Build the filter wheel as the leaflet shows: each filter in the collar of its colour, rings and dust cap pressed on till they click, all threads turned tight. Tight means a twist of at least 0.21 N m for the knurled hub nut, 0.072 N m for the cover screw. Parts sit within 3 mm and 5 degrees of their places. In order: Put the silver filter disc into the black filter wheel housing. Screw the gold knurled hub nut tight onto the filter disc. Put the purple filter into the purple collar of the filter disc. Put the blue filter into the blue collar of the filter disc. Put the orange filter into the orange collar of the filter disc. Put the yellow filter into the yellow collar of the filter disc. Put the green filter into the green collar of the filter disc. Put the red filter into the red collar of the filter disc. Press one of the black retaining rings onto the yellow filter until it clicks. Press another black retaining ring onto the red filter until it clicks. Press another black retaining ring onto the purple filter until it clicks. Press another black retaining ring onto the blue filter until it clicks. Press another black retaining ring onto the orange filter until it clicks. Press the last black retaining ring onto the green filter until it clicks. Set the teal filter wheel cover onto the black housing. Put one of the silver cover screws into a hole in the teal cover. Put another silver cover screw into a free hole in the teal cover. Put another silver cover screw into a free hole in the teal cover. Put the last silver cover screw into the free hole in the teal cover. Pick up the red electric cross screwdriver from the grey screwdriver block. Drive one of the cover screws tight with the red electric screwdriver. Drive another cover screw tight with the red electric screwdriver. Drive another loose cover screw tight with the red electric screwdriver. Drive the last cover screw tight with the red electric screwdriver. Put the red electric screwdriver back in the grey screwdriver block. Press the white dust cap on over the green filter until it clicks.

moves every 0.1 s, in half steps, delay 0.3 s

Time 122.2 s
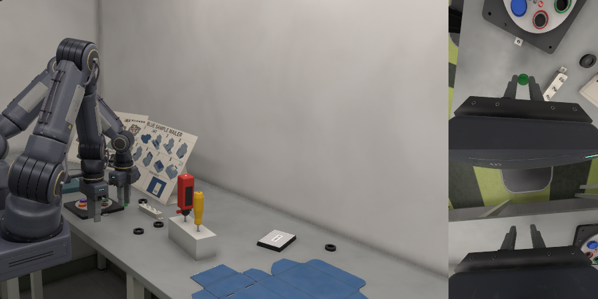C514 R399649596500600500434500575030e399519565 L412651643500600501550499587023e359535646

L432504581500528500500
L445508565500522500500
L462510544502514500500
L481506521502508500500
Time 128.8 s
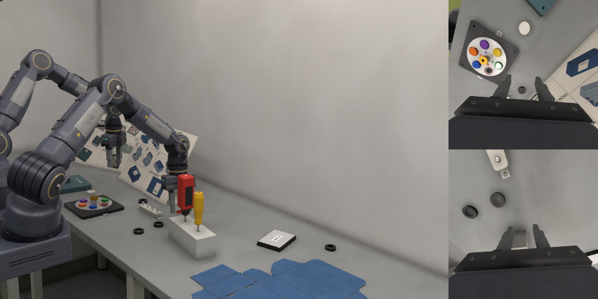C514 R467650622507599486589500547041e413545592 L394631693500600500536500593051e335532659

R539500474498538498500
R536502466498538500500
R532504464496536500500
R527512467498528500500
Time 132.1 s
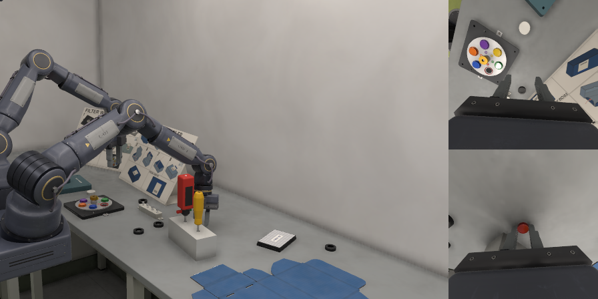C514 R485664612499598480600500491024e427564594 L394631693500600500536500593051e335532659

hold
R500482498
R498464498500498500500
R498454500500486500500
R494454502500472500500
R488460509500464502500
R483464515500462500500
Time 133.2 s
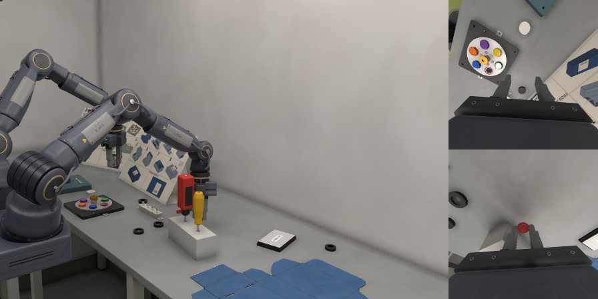C514 R483653614503598480599500514024e422555592 L394631693500600500536500593051e335532659

R465490530500462500500
R462492534500462500500
R462494536500460500500
R460496536500460500500
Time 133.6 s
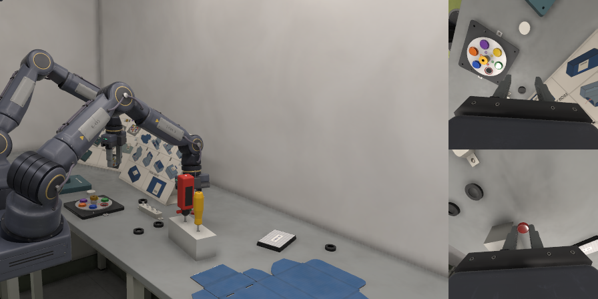C514 R477649620509598482591500542024e417550593 L394631693500600500536500593051e335532659

R460498536500462500500
R458500536500462500500
R460500536500462500500
R458498536502462502500
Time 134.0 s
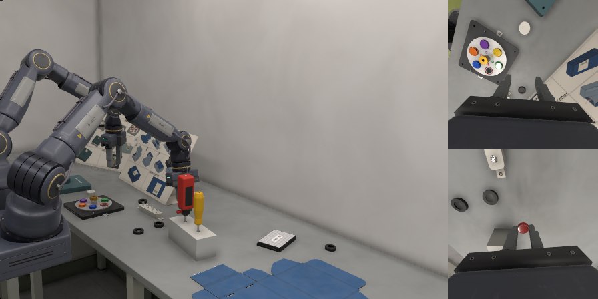C514 R469648628514598485575500566024e412547593 L394631693500600500536500593051e335532659

R458498534502462502500
R456498534500460500500
R455498532500460500500
R453500530500462500500
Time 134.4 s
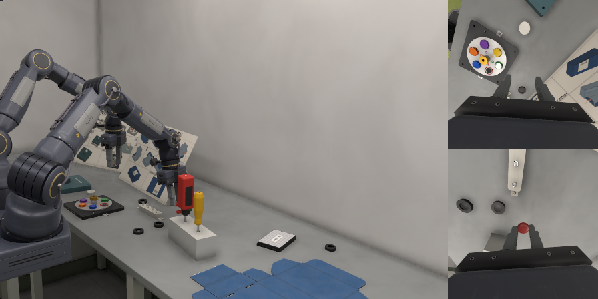C514 R461648636517598489554500584024e407545594 L394631693500600500536500593051e335532659

R453498528500462500500
R451498526500462500500
R451498524502460500500
R449500522502460500500
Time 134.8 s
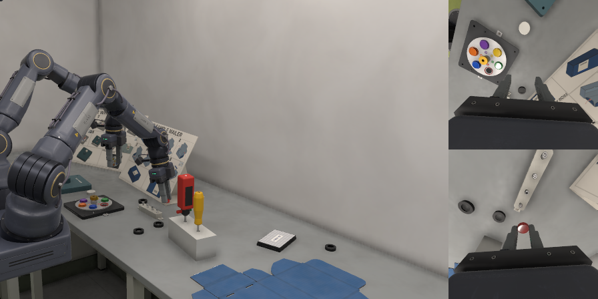C514 R451648643519598494528500596024e403544595 L394631693500600500536500593051e335532659

R449498520500460500500
R449498518500462500500
R447498516500462502500
R447498514500462502500
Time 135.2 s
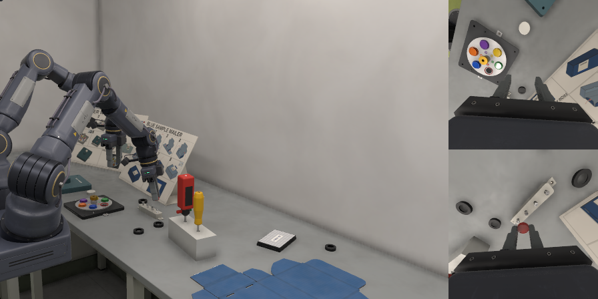C514 R441648649520598501499499600024e399542594 L394631693500600500536500593051e335532659

R447498512500460500500
R442498511500460500500
R442498511500462500500
R442500509500462500500
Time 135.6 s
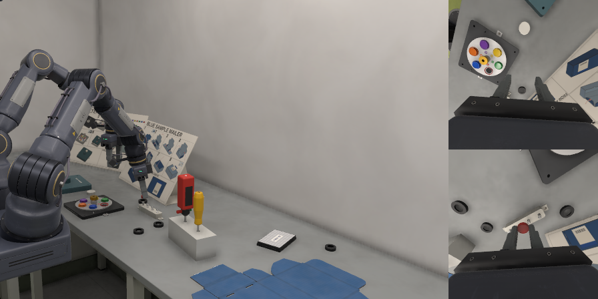C514 R430648653519598506472500596024e397540593 L394631693500600500536500593051e335532659

R442500509500460500500
R442498509500460500500
R444498509500462500500
R442500509500462502500
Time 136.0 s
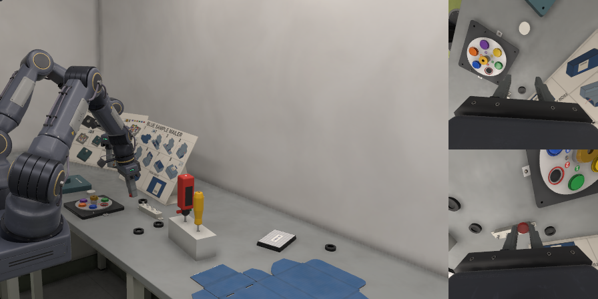C514 R418648655517598511446500584024e394538592 L394631693500600500536500593051e335532659

R444502507500462502500
R444502507502462500500
R444504507502462500500
R446506508500462500500
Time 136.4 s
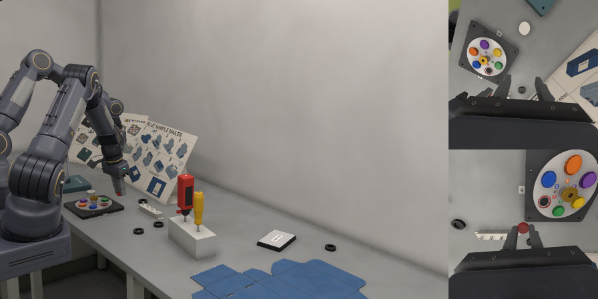C514 R406648658513598515424500565024e392537592 L394631693500600500536500593051e335532659

R462512504500470500500
R474514501500478500500
R488510499500488502500
hold
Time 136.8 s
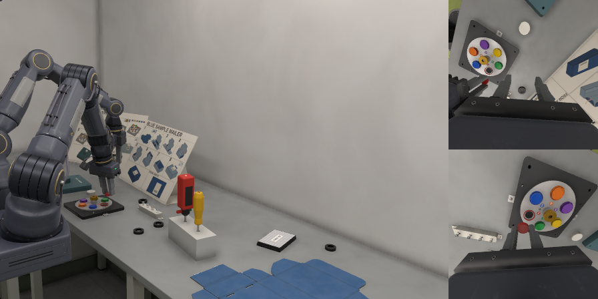C514 R395650660508598518409500542024e391537592 L394631693500600500536500593051e335532659

R500498498
hold
hold
hold
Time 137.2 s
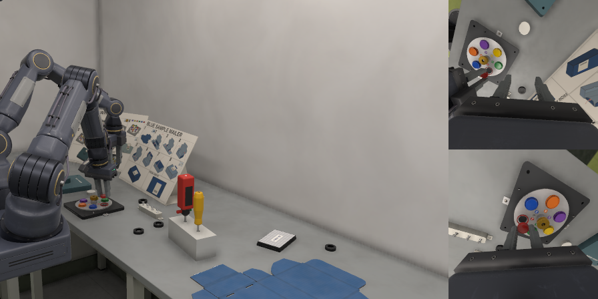C514 R391652660506598519405499532024e392539593 L394631693500600500536500593051e335532659

hold
hold
R502498496
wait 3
R498516498
R498532498500500498500
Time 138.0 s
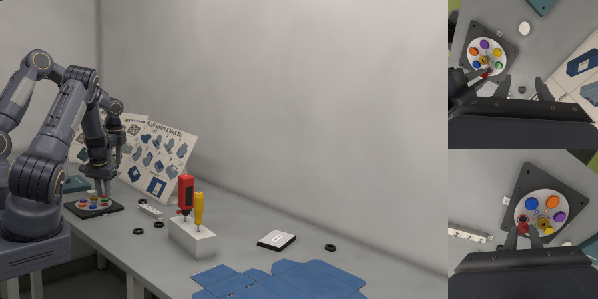C514 R391652660506598519405499532024e392539593 L394631693500600500536500593051e335532659

R500536498
R500524498
R500512498
hold
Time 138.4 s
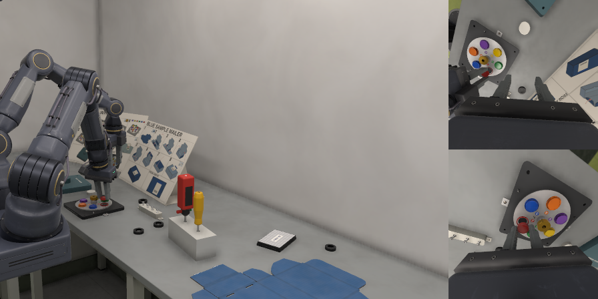C514 R391655660506598518405500532024e392541595 L394631693500600500536500593051e335532659

hold
hold
R500500496
R502502496
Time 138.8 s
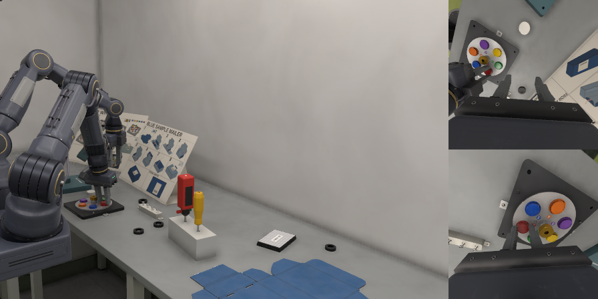C514 R391659660507598519405500532024e391543597 L394631693500600500536500593051e335532659

R502504498
R502504498
R500502498
hold
hold
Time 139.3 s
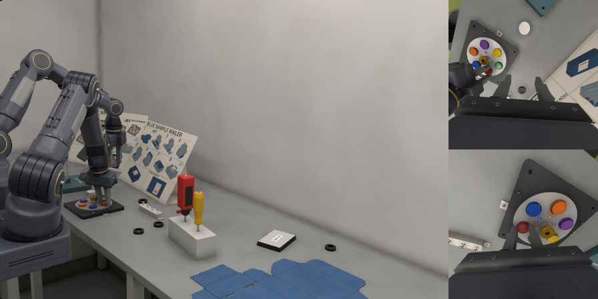C514 R391659660507598519405500532024e391543597 L394631693500600500536500593051e335532659

R500502498500500500510
R500502498500500500506
hold
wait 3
R500484496
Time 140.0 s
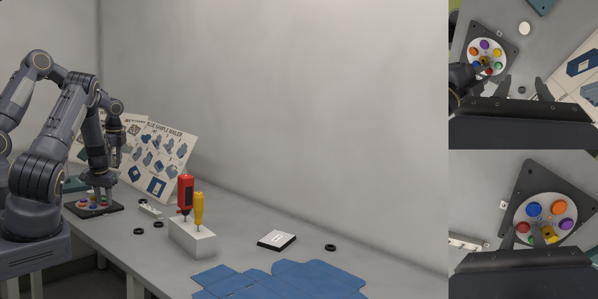C514 R391660660506598518405500532034e391543597 L394631693500600500536500593051e335532659

R500462496
R500456496
R500470498
R507478488502502500521 L508504494500496500500
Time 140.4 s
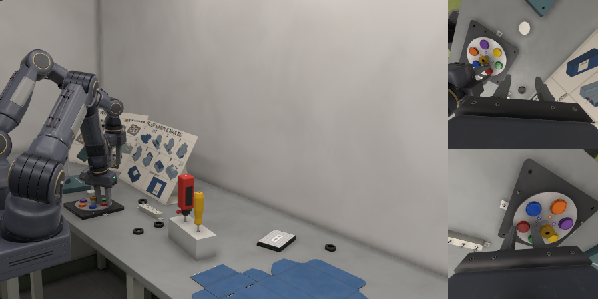C514 R391658660507598519405500532030e391543597 L394631693500600500536500593051e335532659

R521470469502508500500 L526516489500488500500
R539470444502514500500 L545528482500480500500
R557478423500516500500 L563538475500472500500
R566490409500518500500 L573546473500468500500
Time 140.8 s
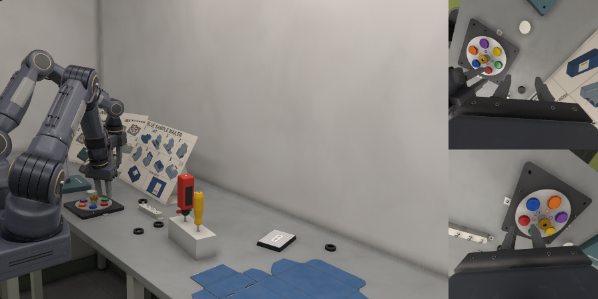C514 R392652659507598519406500533030e392539593 L395632692500600500534500594051e335532659

R568498407502518500500 L575548473502468500500
R568502405502516498500 L573552473502466500500
R568502405500516498500 L573552473500468500500
R568502407500516498500 L561548477500474500500
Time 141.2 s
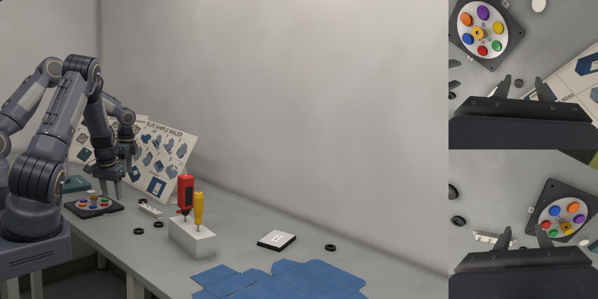C514 R404648643509598519410500545051e396530584 L408640688500600500515500599051e347538660

R568502407500516500500 L543540484500482498500
R568502405500516500500 L522526491502488498500
R566502409502516498500 L506510496
R566502409502516498500
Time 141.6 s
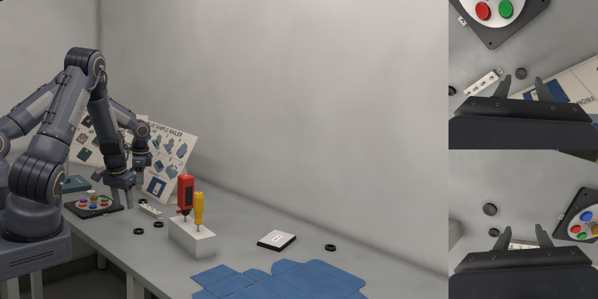C514 R419649624512597519416500554051e401525574 L422651683499600500494500600051e361547658

R566502409500516498500
R566502407500516498500
R566502409500516498500
R568502407500518500500
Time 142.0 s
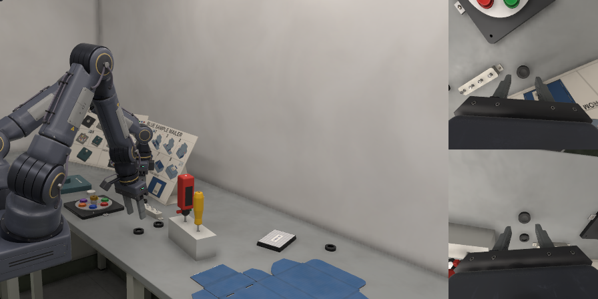C514 R433649605515597518423499564051e409522565 L424653682500600500491500600051e364550658

R568502407500516500500
R568500407502516498500
R566500409500516498500
R564502409500516498500
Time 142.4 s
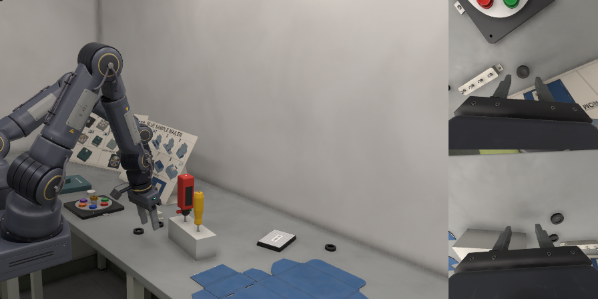C514 R447650586517597517431500573051e417521553 L424653682500600500491500600051e364550658

R566502409500516498500
R566502409500516498500
R566502409500516498500
R570502409500518498500
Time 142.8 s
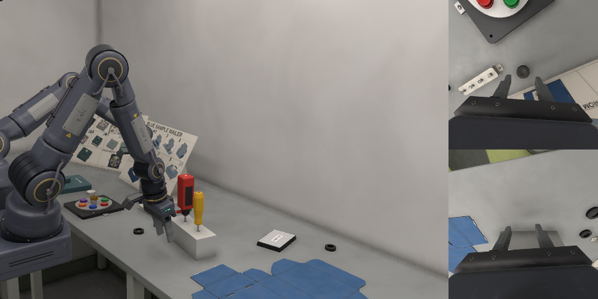C514 R462650567520597515440500580051e425522538 L424653682500600500491500600051e364550658

R572502415502518498500
R581502424502518498500
R593502438500518498500
R602502457500518498500
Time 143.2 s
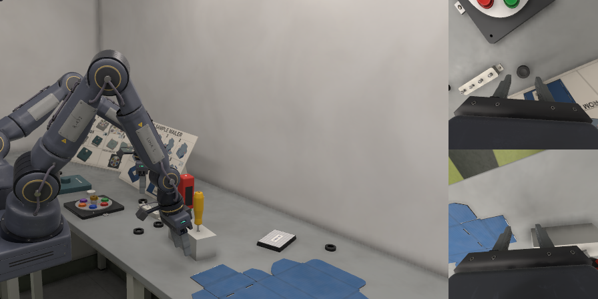C514 R476651548522597513450500587051e430525524 L424653682500600500491500600051e364550658

R607502475500520498500
R610500491500518498500
R610500507500518498500
R609500515500516498500
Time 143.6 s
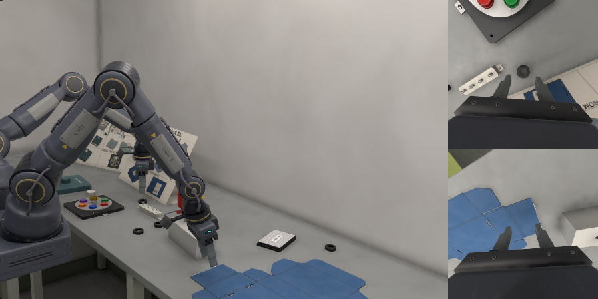C514 R497652537525596511462500592051e436531516 L424653682500600500491500600051e364550658

R607500517500516496500
R609498519500516496500
R609498519500516498500
R609498519500516498500
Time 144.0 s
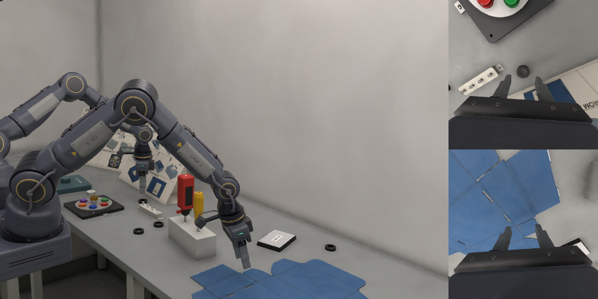C514 R520652538526596508473500596051e446541520 L424653682500600500491500600051e364550658

R603500517500516496500
R593498516500514496500
R575498513500510496500
R550496508500508496500
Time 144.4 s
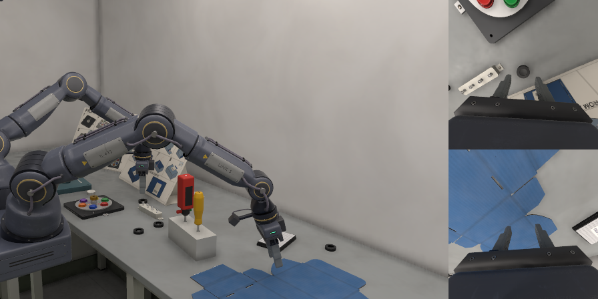C514 R543653542527596504485500599051e457557528 L424653682500600500491500600051e364550658

R524494503
R506494500
hold
hold
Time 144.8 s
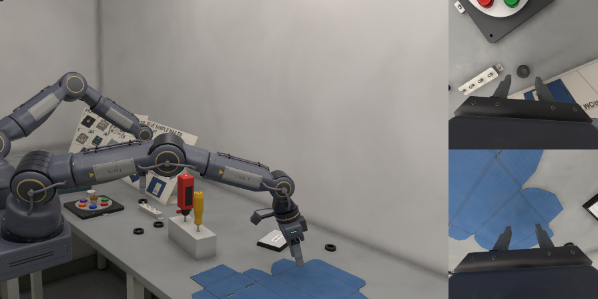C514 R557653545529596502492500600051e463576534 L424653682500600500491500600051e364550658

hold
hold
R494496502 L496500502
hold
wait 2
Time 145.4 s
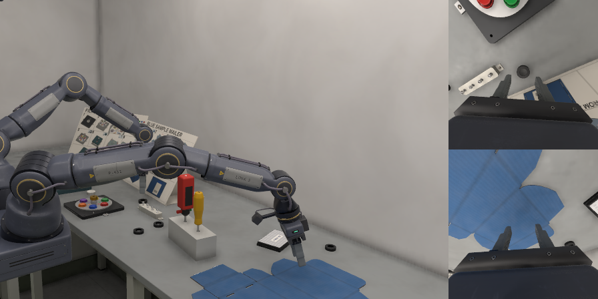C514 R557653544530595502492500600051e464578534 L424653682500600500491500600051e364550658

L498516500
L498532500
L496540500
L498538498
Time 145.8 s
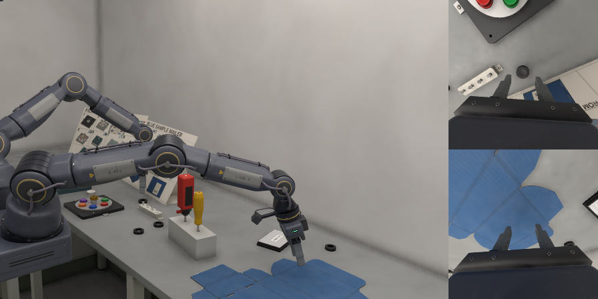C514 R557653545530595502492500600051e464577534 L424654683500600500491500600051e364550658

L498532498
L498526498
L496514500
hold
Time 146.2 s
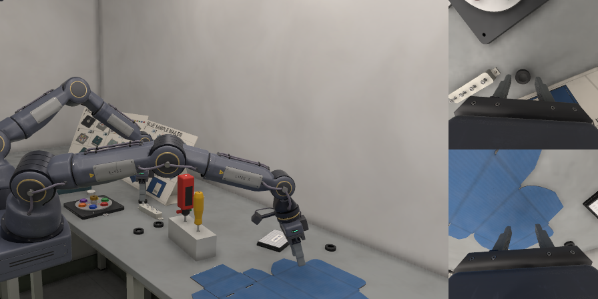C514 R557653545530595502492500600051e464577534 L424662682500600500491500600051e366554659

hold
L498498500500500500473
hold
hold
hold
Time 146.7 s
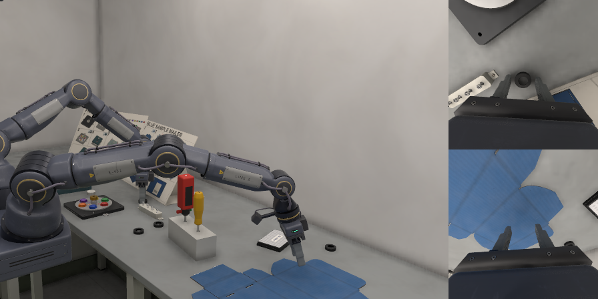C514 R557653545530595502492500600051e464577534 L424665682500600500491499600051e367556659

hold
hold
hold
hold
L498482500
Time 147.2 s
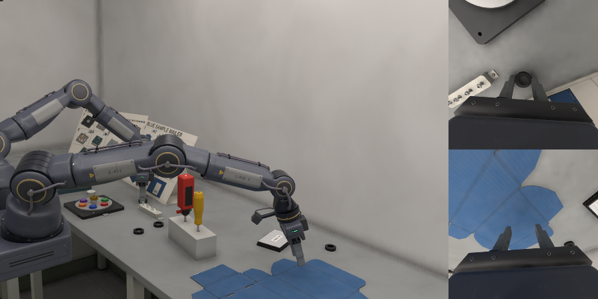C514 R557653545530595502492500600051e464577534 L424665682500600500491499600035e367556659

L494462498
L474440495500498498500
L450432492498494500500
L421444488498494500500
L399466485500494500500
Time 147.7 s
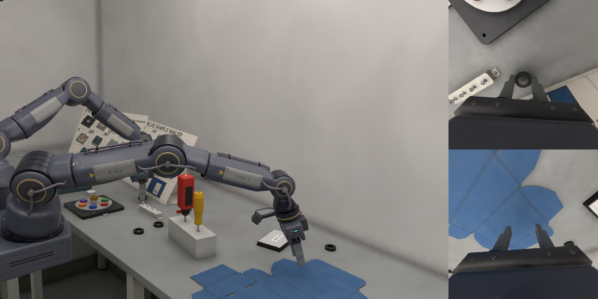C514 R557653545530595502492500600051e464577534 L423660682500600501491499600034e366554659

L385486483500494500500
L385496483500492502500
L385500481498492502500
L391502483500494500500
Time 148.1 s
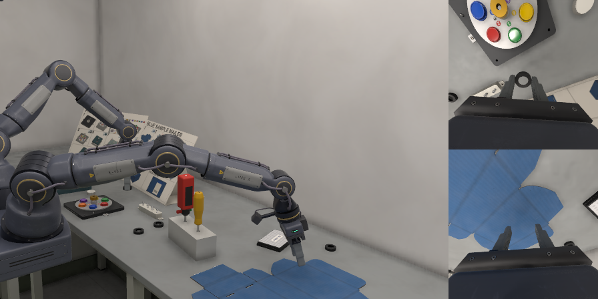C514 R557653545530595502492500600051e464577534 L406650679501600500486500599034e354540657

L411508486500496500500
L437510489
L468508493
L488502499
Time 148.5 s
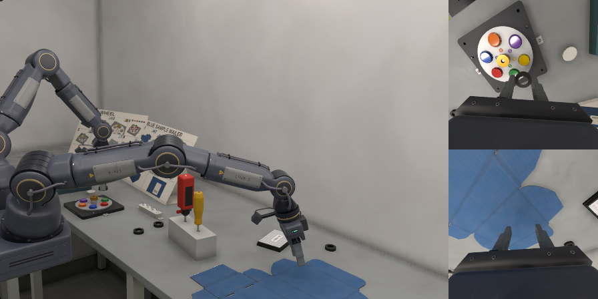C514 R557653545530595502492500600051e464577534 L384650676500600500481500598034e341531655

hold
hold
L498516500
L498534498
L498536498
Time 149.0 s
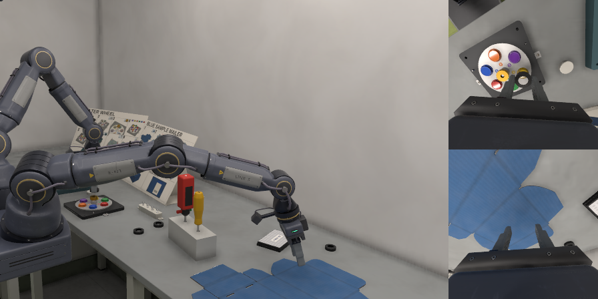C514 R557653545530595502492500600051e464577534 L378652675500600500481500598034e337529655

L498526500
L498514500
L498504500
hold
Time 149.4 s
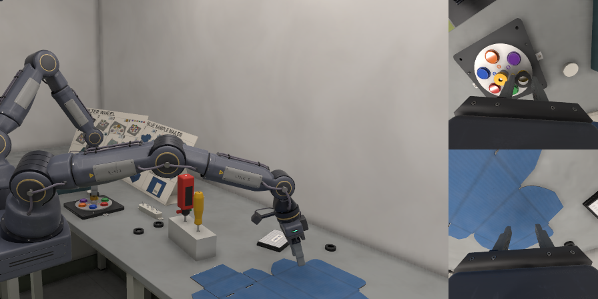C514 R557653545530595502492500600051e464577534 L378657675500600500481500598034e340532657

hold
L498502498
L498504498
L498504500
L498504500
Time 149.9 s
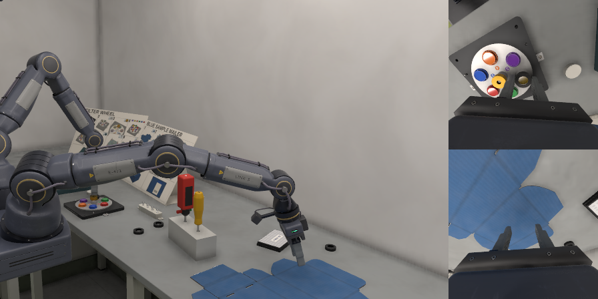C514 R557653545530595502492500600051e464577534 L378659675500600500481500598034e341533658

hold
hold
L498508500
L498512500
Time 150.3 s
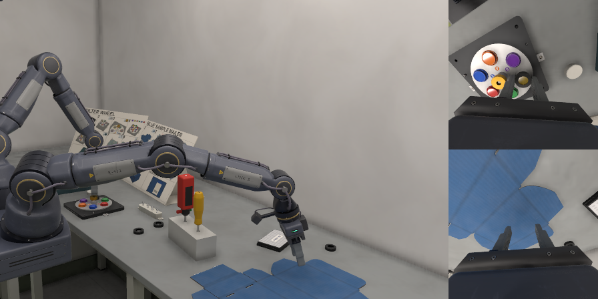C514 R557653545530595502492500600051e464577534 L378660674500600500481500598034e342533658

L498516500
L498520500
L498522500
L498520500
hold
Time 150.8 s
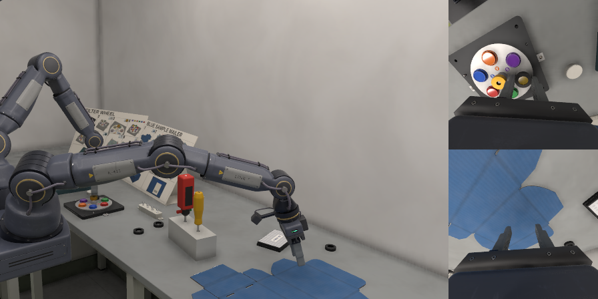C514 R557653545530595502492500600051e464577534 L378660674500600500481500598034e342533658

hold
L498510500
L498500500500498498510
L498498500500498498506
hold
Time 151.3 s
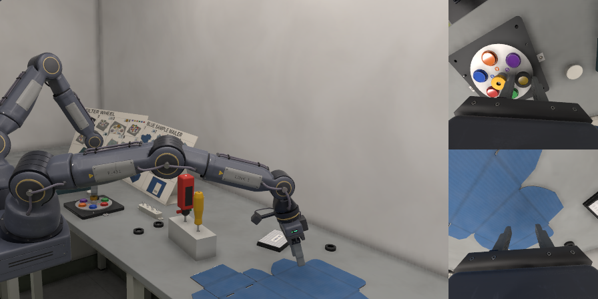C514 R557653545530595502492500600051e464578534 L378660674500600500481500598034e342534658

hold
L496496500
L498476500
L498458498
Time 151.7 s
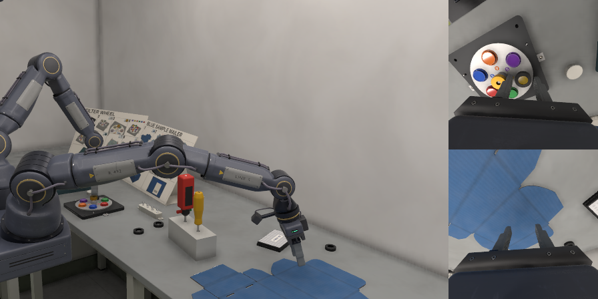C514 R557653545530595502492500600051e464577534 L378660675500600500480500598044e342533658

L498462498
L498476500500500500511
L500478508500490500500
R496498500 L501472518498478500500
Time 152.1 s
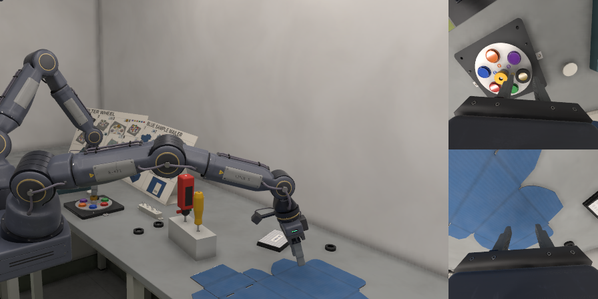C514 R557653545530595502492500600051e464577534 L378654674500600500480500598040e339531656

L504470534500468500500
L506472548500464500500
L511476556500462500500
L509480562500462500500
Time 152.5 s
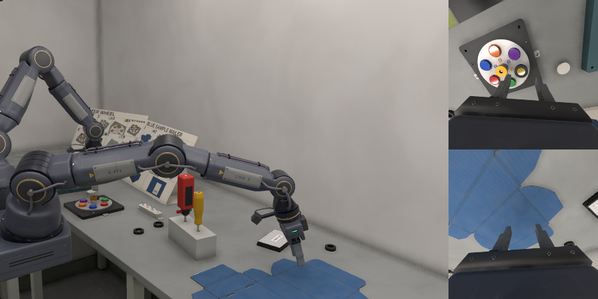C514 R557653545530595502492500600051e464577534 L379649677500600500470500595051e336528655

L509482564500462500500
L511482568500460500500
L511484568500462500500
L511486564500464500500
